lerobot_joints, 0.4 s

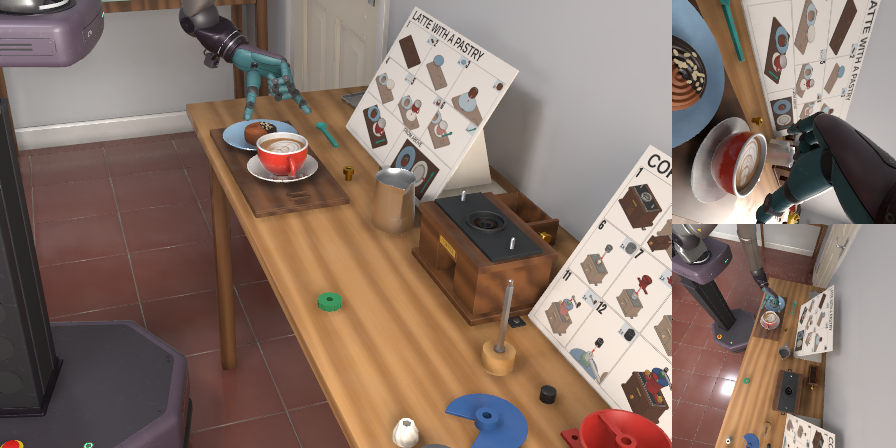R joints -7 60 19 122 50 -70 -73, 478 19 911, 20 -72 -67, 96 27 0, 73, tips 15 -13 123, 15 106 124, 6 44 78, -10 40 68, -22 39 62. Torso joints 807. Base. Camera 463 -1392 1488, 8 86 -50, 100 -8 3
{"j1.pos": -6.7, "j2.pos": 59.9, "j3.pos": 18.5, "j4.pos": 122.3, "j5.pos": 50.5, "j6.pos": -70.2, "j7.pos": -72.7, "grip.pos": 76, "thumb_x.pos": 15.1, "thumb_y.pos": -12.9, "thumb_z.pos": 122.6, "index_x.pos": 15.1, "index_y.pos": 105.7, "index_z.pos": 123.7, "middle_x.pos": 6.1, "middle_y.pos": 44.1, "middle_z.pos": 77.6, "ring_x.pos": -10.4, "ring_y.pos": 40.1, "ring_z.pos": 68.1, "little_x.pos": -21.8, "little_y.pos": 38.7, "little_z.pos": 62.3, "t1.pos": 806.7, "forward.pos": 0.0, "left.pos": 0.0, "turn_left.pos": 0.0}

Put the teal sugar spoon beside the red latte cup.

{"j1.pos": -3.6, "j2.pos": 58.0, "j3.pos": 20.7, "j4.pos": 120.8, "j5.pos": 50.0, "j6.pos": -64.1, "j7.pos": -73.2, "grip.pos": 69, "thumb_x.pos": 15.1, "thumb_y.pos": -5.8, "thumb_z.pos": 124.6, "index_x.pos": 15.1, "index_y.pos": 102.6, "index_z.pos": 124.7, "middle_x.pos": 6.4, "middle_y.pos": 43.6, "middle_z.pos": 74.3, "ring_x.pos": -10.4, "ring_y.pos": 40.1, "ring_z.pos": 66.1, "little_x.pos": -21.0, "little_y.pos": 38.9, "little_z.pos": 59.3, "t1.pos": 806.0, "forward.pos": 0.0, "left.pos": 0.0, "turn_left.pos": 0.0}
